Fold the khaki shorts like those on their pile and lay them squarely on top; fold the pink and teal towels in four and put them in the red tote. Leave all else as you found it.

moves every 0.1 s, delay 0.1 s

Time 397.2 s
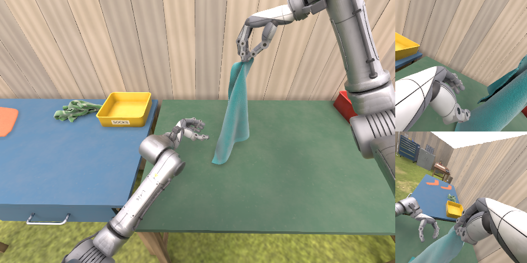C543 R540552387478597501414480546000t519550631i526556634m507561635r489554632e604569322 L509624385588541525528500404048t513481634i525417635m507417635r488416631e433640276 E500543

R499499499t502522488
Rt502522488
Rt502522488
Rt502522488
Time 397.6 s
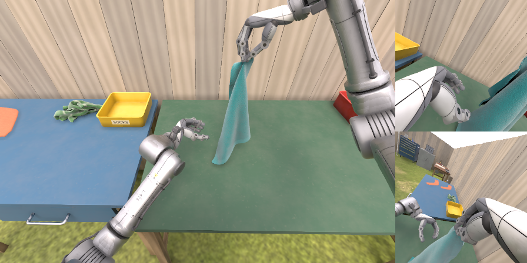C543 R539553387478597501414480546000t519550631i526556634m507561635r489554632e604569322 L509624385588541525528500404048t513481634i525417635m507417635r488416631e433640276 E500543

Rt502522488
Rt502522488
Rt502522488
Rt502522488
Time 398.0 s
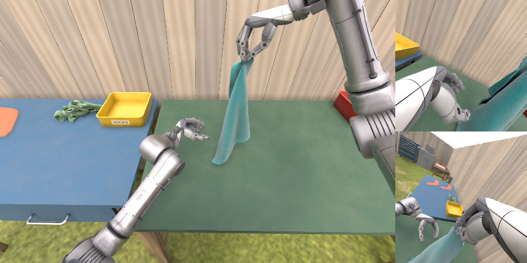C543 R539552387478597501414480546000t519550631i526556634m507561635r489554632e604569322 L509624385588541525527500404048t513481634i525417635m507417635r488416631e433640276 E500543

Rt502522488
Rt502522488
Rt502522488
Rt502522488
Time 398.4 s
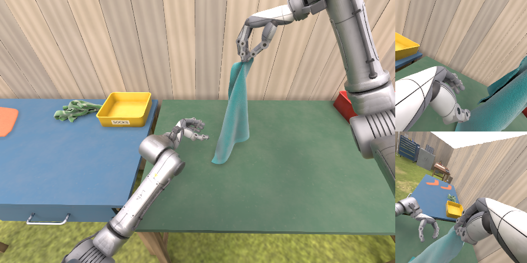C543 R539552387478597501414480546000t519550631i526556634m507561635r489554632e604569322 L509624385588541525527500404048t513481634i525417635m507417635r488416631e433640276 E500543

R498499498t502522488 L499499499
Rt502522488
Rt502522488
Rt502522488
